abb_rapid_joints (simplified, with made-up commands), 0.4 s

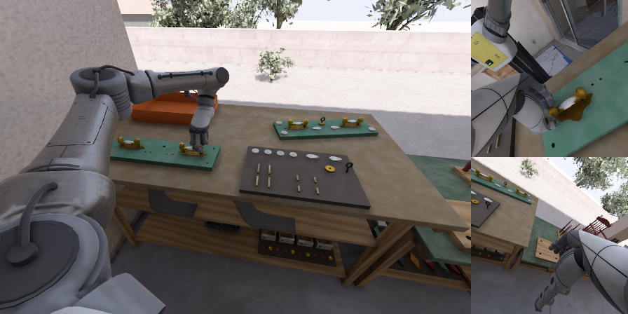R joints 16 136 -14 127 110 -36 35, 501 -451 254, 0 0 -100, 100 0 0, 104, tips 9 -10 133, 25 112 135, 7 113 135, -11 113 131. L joints 80 69 -79 76 125 -112 -134, 579 452 63, 0 0 -100, 94 33 0, 25, tips 15 -30 134, 26 -71 135, 6 -71 135, -11 -44 70. Torso joints 572. Base. Head 29 39. Camera 129 42 482, 68 38 -63, 49 -87 0
T_ROB_R: MoveAbsJ [15.8,136.5,-14.1,127.1,109.6,-36.1,35.4], v10, fine, tool0;
T_ROB_R: g_MoveTo 103.7;
T_ROB_R: Set_thumb [8.8,-10.0,133.1];
T_ROB_R: Set_index [24.9,112.2,134.9];
T_ROB_R: Set_middle [6.5,112.7,135.3];
T_ROB_R: Set_ring [-11.4,113.1,131.3];
T_ROB_L: MoveAbsJ [80.2,69.3,-79.4,76.1,125.0,-111.6,-134.4], v10, fine, tool0;
T_ROB_L: g_MoveTo 24.7;
T_ROB_L: Set_thumb [15.2,-30.2,134.0];
T_ROB_L: Set_index [25.7,-71.1,135.5];
T_ROB_L: Set_middle [6.4,-71.2,134.9];
T_ROB_L: Set_ring [-10.7,-43.9,70.5];
Set_torso [572.0];
Set_base [0.0,0.0,0.0];
Set_head [29.4,38.6];

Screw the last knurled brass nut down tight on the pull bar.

T_ROB_R: MoveAbsJ [15.8,136.5,-14.0,127.1,109.7,-36.3,35.3], v10, fine, tool0;
T_ROB_L: MoveAbsJ [80.4,72.4,-80.6,75.0,131.9,-104.4,-120.4], v40, fine, tool0;
T_ROB_L: g_MoveTo 24.6;
T_ROB_L: Set_thumb [14.8,-29.8,133.9];
T_ROB_L: Set_index [25.8,-70.7,135.4];
T_ROB_L: Set_middle [6.4,-71.1,134.9];
T_ROB_L: Set_ring [-10.7,-43.7,71.5];
Set_head [29.3,38.7];
